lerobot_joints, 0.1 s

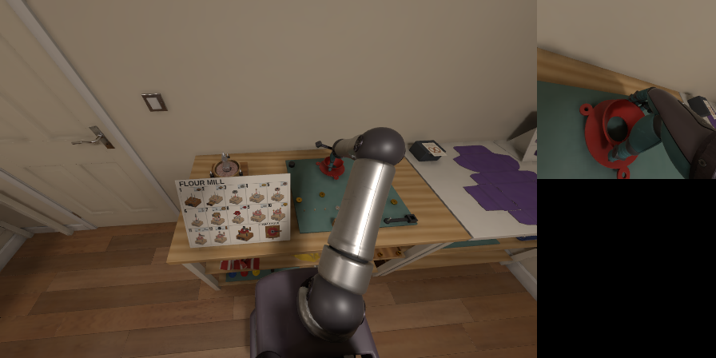R joints 27 56 9 73 -46 15 47, 698 -257 69, 5 -3 -100, 86 -51 5, 94, tips 15 -6 125, 21 104 124, 4 101 125, -13 98 122, -28 98 106. Torso joints 727. Base. Camera 21 146 759, 65 -5 -76, -8 -100 0
{"j1.pos": 26.8, "j2.pos": 55.8, "j3.pos": 8.7, "j4.pos": 73.4, "j5.pos": -46.5, "j6.pos": 15.2, "j7.pos": 47.3, "grip.pos": 98, "thumb_x.pos": 14.8, "thumb_y.pos": -6.4, "thumb_z.pos": 124.6, "index_x.pos": 21.2, "index_y.pos": 104.5, "index_z.pos": 124.5, "middle_x.pos": 4.0, "middle_y.pos": 101.5, "middle_z.pos": 125.5, "ring_x.pos": -12.6, "ring_y.pos": 98.4, "ring_z.pos": 121.9, "little_x.pos": -28.0, "little_y.pos": 98.3, "little_z.pos": 105.5, "t1.pos": 727.1, "forward.pos": 0.0, "left.pos": 0.0, "turn_left.pos": 0.0}

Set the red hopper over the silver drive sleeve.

{"j1.pos": 27.4, "j2.pos": 54.9, "j3.pos": 9.6, "j4.pos": 73.5, "j5.pos": -46.0, "j6.pos": 16.1, "j7.pos": 46.3, "grip.pos": 83, "thumb_x.pos": 15.1, "thumb_y.pos": 37.7, "thumb_z.pos": 124.9, "index_x.pos": 19.8, "index_y.pos": 79.4, "index_z.pos": 128.6, "middle_x.pos": 4.2, "middle_y.pos": 84.3, "middle_z.pos": 125.2, "ring_x.pos": -11.9, "ring_y.pos": 91.7, "ring_z.pos": 122.7, "little_x.pos": -28.0, "little_y.pos": 99.0, "little_z.pos": 105.2, "t1.pos": 727.2, "forward.pos": 0.0, "left.pos": 0.1, "turn_left.pos": 0.0}
